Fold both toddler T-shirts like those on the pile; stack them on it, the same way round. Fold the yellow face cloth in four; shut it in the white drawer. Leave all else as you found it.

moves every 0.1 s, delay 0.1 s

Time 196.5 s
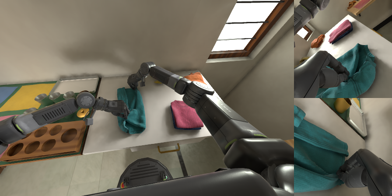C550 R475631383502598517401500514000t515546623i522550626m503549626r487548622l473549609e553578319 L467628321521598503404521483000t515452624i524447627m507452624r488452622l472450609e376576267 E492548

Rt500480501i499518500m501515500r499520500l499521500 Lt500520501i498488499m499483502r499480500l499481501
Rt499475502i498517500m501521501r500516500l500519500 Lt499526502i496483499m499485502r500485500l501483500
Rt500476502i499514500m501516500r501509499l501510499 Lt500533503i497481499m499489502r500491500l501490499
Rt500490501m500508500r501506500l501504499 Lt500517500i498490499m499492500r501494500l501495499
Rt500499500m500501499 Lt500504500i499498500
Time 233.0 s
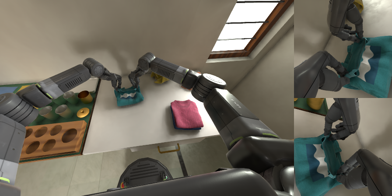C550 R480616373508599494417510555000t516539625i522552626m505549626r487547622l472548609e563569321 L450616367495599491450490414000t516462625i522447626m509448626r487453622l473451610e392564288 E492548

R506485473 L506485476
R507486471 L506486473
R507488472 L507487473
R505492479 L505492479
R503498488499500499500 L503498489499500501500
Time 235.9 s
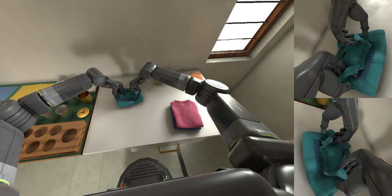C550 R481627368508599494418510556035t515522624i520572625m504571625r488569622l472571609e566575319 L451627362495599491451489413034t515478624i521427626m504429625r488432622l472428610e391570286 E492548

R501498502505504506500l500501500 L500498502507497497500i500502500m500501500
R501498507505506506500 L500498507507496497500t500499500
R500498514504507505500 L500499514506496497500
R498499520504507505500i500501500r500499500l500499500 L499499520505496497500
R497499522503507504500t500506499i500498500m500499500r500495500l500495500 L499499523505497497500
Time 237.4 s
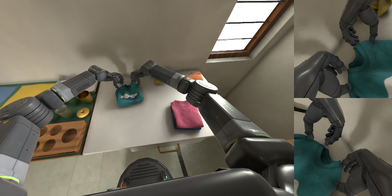C550 R478627393494600507433490573032t515523624i521570625m504570625r488571622l472573609e555576319 L448627388504600509462509408032t515477624i521430625m504430625r487429622l473428609e400573292 E492548

R503486499499499500500 L497486500499501501500
R505480500499499499500 L495480500e499487503
R506475500499498499500 L494476499499502501500
R506474500 L494474499
R505479499499499499500 L496479498499501500500
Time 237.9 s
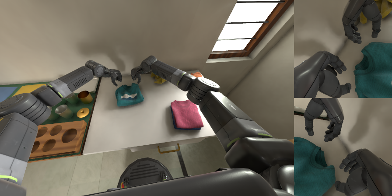C550 R479618394494600506431492572032t515524624i521570625m504570625r488571622l472573609e557572321 L445619388503600507460508409032t515477624i521430625m504430625r487429622l473428609e399568292 E492548

R503485499 L497485499499501500500
R502492499 L499492499
hold
hold
hold
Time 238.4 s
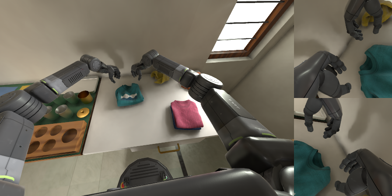C550 R480614394495600505431493572032t515524624i521570625m504570625r488571622l472573609e557570321 L444614388503600506459507409032t515477624i521430625m504430625r487429622l473428609e398566293 E492548

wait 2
R502499496500496500500t500495500i500505500m500505500r500505500l500505500 L500499495500503500500t500505500i500495500m500495500r500495500l500494500
R503499493500493500500 L499499491500507500500
R504499489500488501500 L499499487500512500500
R504500486500485501500 L499499484500515500500r500498500
R505500486500483501500 L499500483500516499500
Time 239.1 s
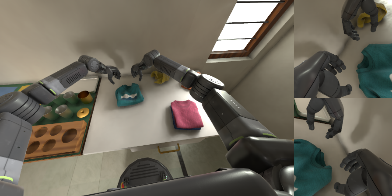C550 R481614391494600505423493563041t515519624i521575625m504575625r487576622l472578609e560571320 L444614385504600506449507414041t515481624i521425625m504425625r487425622l473422609e396567290 E492548

R505500486500483500500 L501501482501517499500
R504501486500483500500 L501501484501517499500
R503502486500483500500 L501502484500517500500
R503503487500483501500 L501502486500517500500
R503502487500483501500 L502502486500517500500
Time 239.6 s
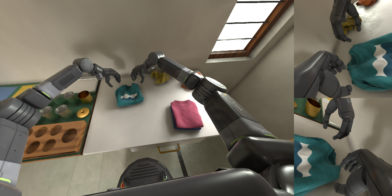C550 R483615385493600503408492538041t515519624i521575625m504575625r487576622l472578609e562574320 L444615377506600505427508433042t515482624i521425625m504425625r487424622l473422609e393570288 E492548

R503503487500483501500 L502503486500518500500e502503501
R502504487500483500500e495501500 L503504487500518500500e503502502
R501510488500483500500e492501500 L504508488500517500500
R499513488500483500500 L505513489500516500500
R499514490500486500500 L505514491500514500500
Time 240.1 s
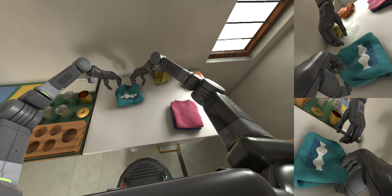C550 R483618379491600501401491509041t515519624i521575625m504575625r487576622l472578609e560576319 L445618371508600504410509458042t515482624i521425625m504425625r487424622l473422609e395573288 E492548

R499511493500490500500 L504511493500510500500
R500505496500495500500 L502506496500505500500
R500501497500498500500 L502502498500502500500
L501499499
hold
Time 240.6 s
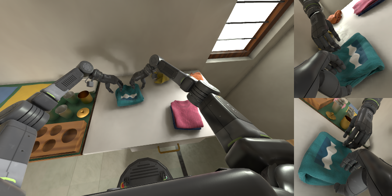C550 R483622377491600500400491496041t515519624i521575625m504575625r487576622l472578609e558577319 L446623369508600503405509469042t515482624i521425625m504425625r487424622l473422609e397575289 E492548

hold
R501502499 L500501499
R501505498 L501505499
R501509497 L502510498
R501512497500500501500 L502512498500500499500
R501514497 L502513497
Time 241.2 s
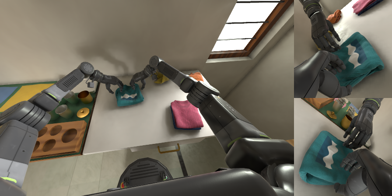C550 R483625376491600500400491496041t515519624i521575625m504575625r487576622l472578609e558579319 L446625369508600503405509469042t515482624i521425625m504425625r487424622l473422609e397576289 E492548

R501513497 L502513498
R501513497 L502513498
R501513497500500501500 L501513498
R501511498 L502510498501500499500
R501508498 L502508498
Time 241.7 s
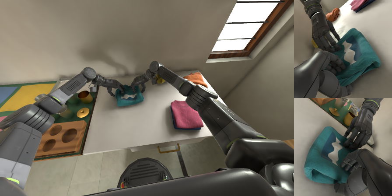C550 R483632375490599499401490497041t515519624i521575625m504575625r487576622l472578609e557582317 L447632368509600503405510469042t515482624i521425625m504425625r487424622l473422609e398580288 E492548

hold
Rm500501501
Rm501501501 Li501499500
hold
Rt500499500m501502501r500500499 Lm499499500
hold
R500503498500500500500t500505500i500496500m500496501r500495500l500495500 L502503499t500495500i500504500m500504500r500505500l500504500
R498503498500500501500r500496500 L503502500500500500500
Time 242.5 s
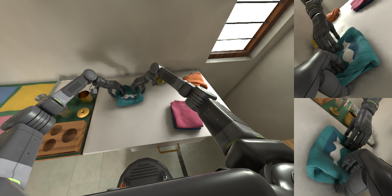C550 R483633376489599500401489497042t515519624i521575625m504575625r488576621l472578609e557583317 L447633368511599504406511469042t515482624i521425625m504425625r487424622l473422609e398581288 E492548

R497503498i500496500r500496500l500495500 L504502500500500499500m500504500r500505500
R498503499499500501500t500504500i500496500m500495500r500495500l500495500 L504503500500500499500t500496500i500504500m500504500r500505500l500504500
R498503498499499501500t500504500i500496500l500495500 L503502499500500499500t500496500m500504500r500505500l500504500
R498503498500499502500t500504500i500496500m500496500r500496500l500495500 L503502499500500498500i500503501m500504501r500505500l500504500
R498503499500500502500t500505500i500496500m500496500r500495500l500495500 L503503499500500498500t500496500i500503501m500504501r500505500l500505500
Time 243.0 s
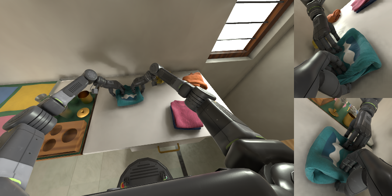C550 R481633376486599500401486496030t515523624i521568625m504568625r488569622l472569609e556584317 L449633369513599504406514469029t515476624i521432625m504432625r487432622l473429609e399582289 E492548

R499503499499500502500t500505500i500496500m500496501r500495500l500495500 L503503499501500498500t500495500i500503501m500504501r500505500l500505500
R498503498499500502500t500505500i500496500m500496501r500495500l500495500 L503503499501501498500i500505500m500505500r500505500l500505500
R499503498500500503500t500505500i500495500m500496501r500495500l500495500 L502503499500501498500t500495500i501505500m500505500r500506500l500505500
R499503498500500503500t500505500i500495500m500496500r500495500l500495500 L502503499500500498500t500495500i501505500m500505500r500506500l500506500
R499503499499500503500t500505500i500495500m500496500r500495500l501495500 L503503499500500498500t500495500i500505500m500505500r500506500l500506500
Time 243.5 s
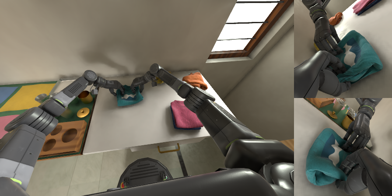C550 R480633376482598500402482496019t515529625i521562625m504562625r488562622l472562609e556585317 L450633369517598506407518470017t515471625i521438625m504438625r487440622l472436610e400583288 E492548

R498503499499500502500t500506500i500495500m500495500r500495500l501495500 L502503499501500498500t500494500i500505500m500505500r500506500l500506500
R499503498500500502500t500506500i500495500r500495500l500495500 L502503499501500498500t500493500i500506500m500506500r500506500l500506500
R500503498500500502500t500506500i500494500m500496501r500494500l500495500 L502503499500500498500t500493500i500506500m500506500r500506499l500506500
Rt500507499i500494499m500495500r500494500l500495500 Lt500491499i500507499m500506499r500506499l500506500
Rt500509499i500493499m500495500r500494499l500495500 Lt500495499i500507499m500507499r500506499l500506500
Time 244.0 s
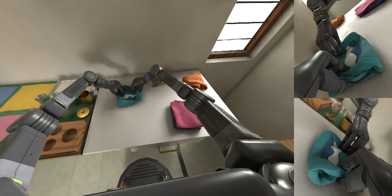C550 R479633376477597500403477496009t515533625i521557626m504557626r487556622l472554609e556586316 L451633370522597507408523470007t515467626i521445626m504445626r487448622l472445610e400584288 E492548

Rt500506499i500492499r500493499l500496500 L500504498i500507498m500507499l501505500
Rt500504499m500500499r500493499 Lt500492498i500503499m500502499
Rt501515496i499492497m500496498 Lt502475492i499510496m501505497
Rt503532487i498484492m501491496r501494498 Lt505459482i498518492m501509494
R502504499t506546476i497476488m501487495r502492496 Lt507451472i497525487m501513493
